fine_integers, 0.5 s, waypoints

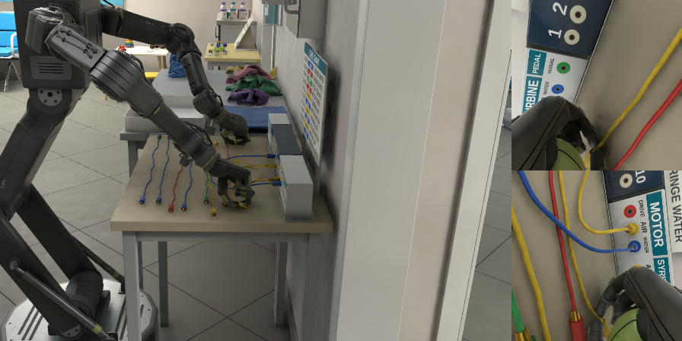R 524 -324 -1, 25 -50 -83, 89 45 0, 0, tips 18 37 105, 19 55 106, 6 45 63, -10 42 56, -22 41 51. L 522 228 0, 0 54 -84, -100 0 0, 0, tips 17 -36 106, 19 -55 107, 7 -44 72, -10 -40 64, -21 -39 58. Base. Camera 469 -1667 597, 6 94 -34, 100 -5 3
52409,-32354,-51,13669,22151,-4136,0,1820,3743,10471,1941,5496,10611,627,4478,6265,-963,4199,5603,-2164,4104,5134,52190,22784,-34,-18906,18998,5578,0,1732,-3616,10574,1915,-5493,10667,666,-4367,7224,-957,-4033,6395,-2102,-3944,5785,0,0,0

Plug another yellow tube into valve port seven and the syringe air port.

52261,-32472,-302,13779,22117,-4244,0,1843,4090,10309,1926,5224,10498,628,4480,6256,-971,4216,5569,-2071,3974,5268,52134,23069,-140,-19077,18868,5626,0,1806,-4112,10327,1984,-5036,10433,670,-4375,6639,-951,-4033,5838,-2090,-3983,5377,-3,6,-1
